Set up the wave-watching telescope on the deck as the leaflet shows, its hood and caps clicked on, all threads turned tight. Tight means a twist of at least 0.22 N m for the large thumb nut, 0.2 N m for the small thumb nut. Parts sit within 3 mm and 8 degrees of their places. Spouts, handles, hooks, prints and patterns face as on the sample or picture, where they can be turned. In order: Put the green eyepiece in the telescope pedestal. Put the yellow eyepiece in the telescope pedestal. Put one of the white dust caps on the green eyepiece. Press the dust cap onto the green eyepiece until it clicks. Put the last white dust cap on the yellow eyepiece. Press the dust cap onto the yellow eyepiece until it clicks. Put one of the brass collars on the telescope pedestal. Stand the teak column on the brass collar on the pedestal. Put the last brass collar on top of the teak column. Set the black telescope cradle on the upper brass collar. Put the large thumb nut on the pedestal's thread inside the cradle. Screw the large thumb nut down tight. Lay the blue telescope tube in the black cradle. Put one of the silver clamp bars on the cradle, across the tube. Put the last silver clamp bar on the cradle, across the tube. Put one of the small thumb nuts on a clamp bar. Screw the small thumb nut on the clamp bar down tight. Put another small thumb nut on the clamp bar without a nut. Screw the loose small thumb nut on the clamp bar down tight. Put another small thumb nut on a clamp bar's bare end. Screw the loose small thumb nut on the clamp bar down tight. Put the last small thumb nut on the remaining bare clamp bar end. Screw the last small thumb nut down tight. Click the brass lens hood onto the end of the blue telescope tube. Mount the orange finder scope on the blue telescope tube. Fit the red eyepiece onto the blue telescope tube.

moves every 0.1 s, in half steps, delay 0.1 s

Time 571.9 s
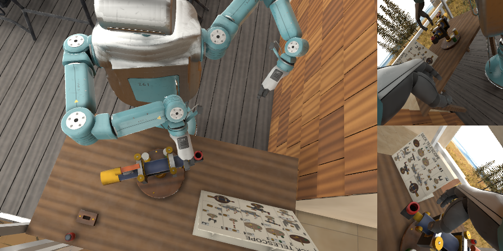C571 R499716295499600499523499403052t515513624i524580625m506580626e424670306 L582728369500600500556500583033t515486624i515420625m506456574e570664450

R543548509
R519540503500500500500
R503522501
R500508500
hold
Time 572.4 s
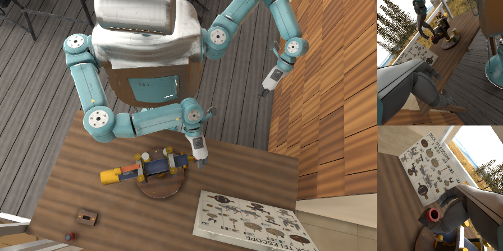C571 R512727298499600500523500403052t515513624i524580625m506580626e434675309 L582728369500600500556500583033t515486624i515420625m506456574e570664450

hold
hold
hold
hold
R499518498
R498538496e497530499
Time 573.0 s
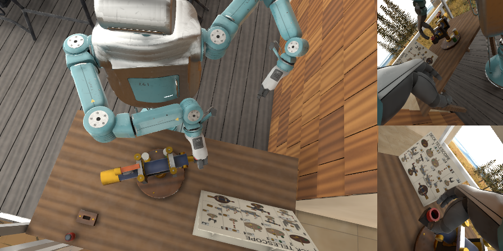C571 R512727298500600500523500403052t515513624i524580625m506580626e434675308 L582728369500600500556500583033t515486624i515420625m506456574e570664450

R499544494e497544499
R499536494501500497500e497538499
R501520493
R501508493
R503502492
